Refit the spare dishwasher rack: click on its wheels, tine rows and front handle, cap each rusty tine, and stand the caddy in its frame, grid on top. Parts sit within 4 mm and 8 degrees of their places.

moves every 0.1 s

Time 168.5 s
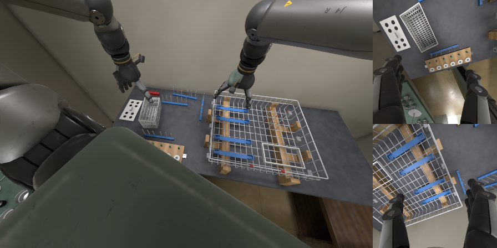C558 R553604348500600499416501554126t500425645i523574647m500574647r477574647e579513280 L445599354499600500584501446126t500576645i523426647m500426647r477426647e396494306

R500499498 L500499498
B499495500
B498482500
L502498497 B496467500
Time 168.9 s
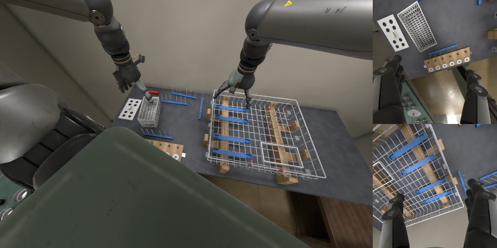C558 R554604347501600498416502554126t500425645i523574647m500574647r477574647e580513279 L446600354500600500584500446126t500576645i523426647m500426647r477426647e397494305

B495457500
B495455500
B496464500
R497500501 B498479500
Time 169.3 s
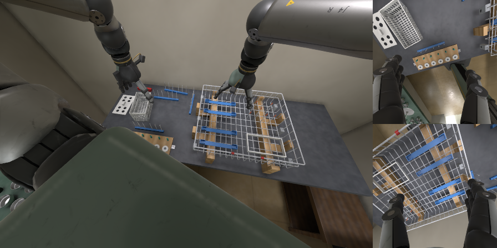C558 R552603349499600500416500554126t500425645i523574647m500574647r477574647e575513284 L444598355498600501584502446126t500576645i523426647m500426647r477426647e392494310

hold
hold
hold
hold
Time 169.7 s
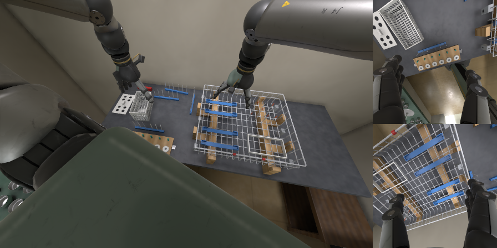C558 R553604348501600498416502554126t500425645i523574647m500574647r477574647e580514279 L445600354500600500584500446126t500576645i523426647m500426647r477426647e398494305

hold
hold
hold
hold
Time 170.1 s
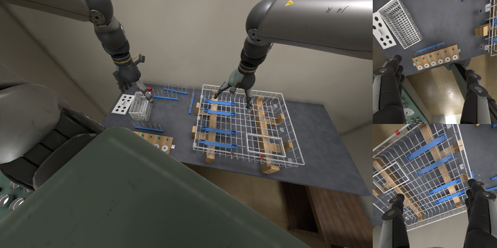C558 R553603349500600499416500554126t500425645i523574647m500574647r477574647e578513281 L445599355499600501584501446126t500576645i523426647m500426647r477426647e395494307

hold
hold
R501499498i500502499r500502499
Ri500510496r500510496
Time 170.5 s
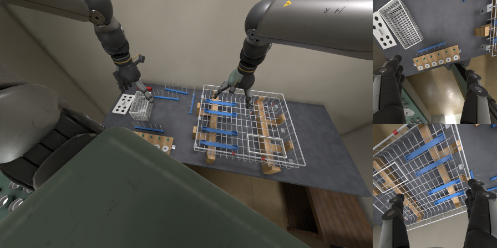C558 R553604348500600499416501554126t500425645i523574646m500574647r477574646e579513280 L445600354499600500584501446126t500576645i523426647m500426647r477426647e396494306

Ri500517491r500517491
Ri500516491r500516491
Ri500521486r500521486
hold
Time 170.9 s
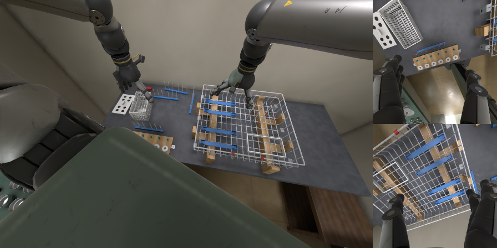C558 R553604348500600499416501554126t500424645i523596635m500574647r477596635e578513280 L445599354499600500584501446126t500576645i523426647m500426647r477426647e396494306

hold
hold
hold
R487499492502494502500t500504500m500497500
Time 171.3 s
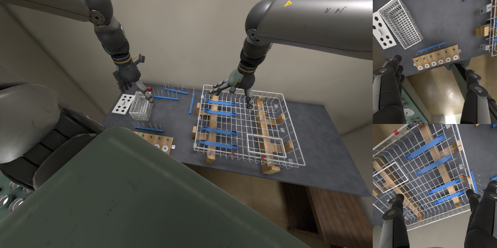C558 R552604348500600499415500553126t500424645i523602630m500574647r477602630e579513280 L445599354499600500584501446126t500576645i523426647m500426647r477426647e396494306

R471500486505488505500t500507500m500493500
R456503481508482507500t500510500m500490500
R446507477510478508500t500511500m500490500
R442513475511476508500t500510500m500490500e509507499
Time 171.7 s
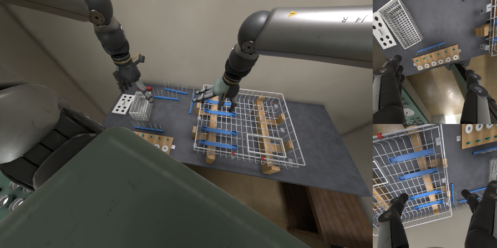C558 R531606341489599510404487525109t500435645i523602630m500562647r477602630e585514278 L445599354499600500584501446126t500576645i523426647m500426647r477426647e396494306

R442519475512475507500t500508500m500489500e504511503
R442526475513475507500t500506500m500489500e500518508
R445531477514475506500t500506499m500489499e496522511
R450536478515476505500t500506499m500489499e492525513
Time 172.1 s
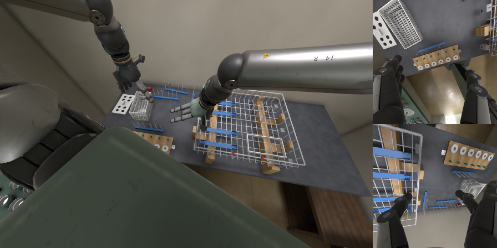C558 R507619331474594522404478484089t500443645i523602630m500550647r477602630e585520281 L445599355499600500584501446126t500576645i523426647m500426647r477426647e396494306

R452540479517477505500t500507500m500489500e489529514
R454544479518477504500t500508500m500489500
R456546480518478503500t500509500m500488500
R458547482519478502500t500509500m500495500
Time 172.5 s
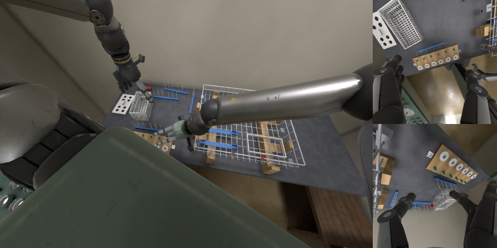C558 R486638323459585534418482446068t500451645i523602630m500537646r477602630e579534287 L445599355499600500584501446126t500576645i523426647m500426647r477426647e396494306

R459547483520479501500t500509500m500495500e487564509 Le501500502
R464544485520482500500t500509500m500497500e494576501
R472539487517486499500t500509500e498572494
R483529491510492499500t500505500e499555491
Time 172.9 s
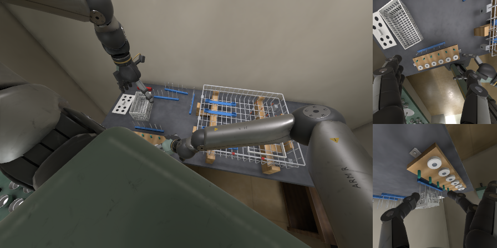C558 R470656317450575543434499425056t500460645i523602630m500534646r477602630e575563288 L445599354499600500584501446126t500576645i523426647m500426647r477426647e396494306

R491521494t500511498i500499500m500482496r500499500e500537492
R497510497t500501500i500501499m500499500r500501499e500519495
R500503499t500503500
hold
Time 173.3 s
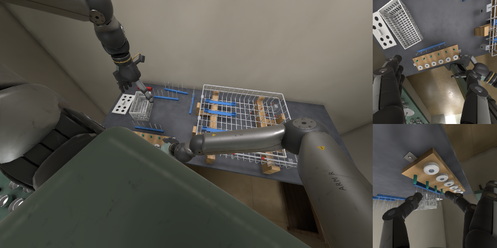C558 R469660317449574543435500424048t500464645i523600631m500530646r477600631e575573286 L445599355499600500584501446126t500576645i523426647m500426647r477426647e396494306

Ri500504497m500505501r500504497
hold
Ri500502498r500502498
hold
hold
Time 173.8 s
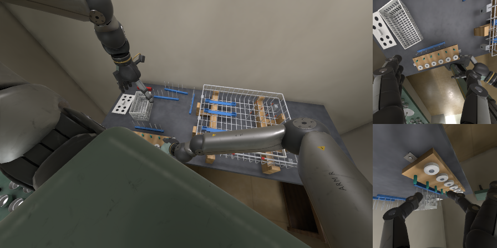C558 R469660317449575543435500424050t500465645i523603629m500533647r477603629e575573286 L445599355499600500584501446126t500576645i523426647m500426647r477426647e396494306

hold
hold
R501499498
hold
R501499498
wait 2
R501509499501500500500e503513495
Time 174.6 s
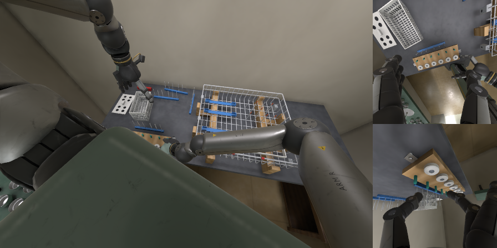C558 R469660317449575543435500424050t500465645i523603629m500533647r477603629e576572286 L445599355499600500584501446126t500576645i523426647m500426647r477426647e396494306

R503519499t500502500m500498500e506527489
R504528498i500499500m500497500r500499500e507536484 L501499498
R504531499501499501500t500507499i500497503m500490498r500497503e504533484
R502526498t500501500i500501500m500499500r500501500e499520490
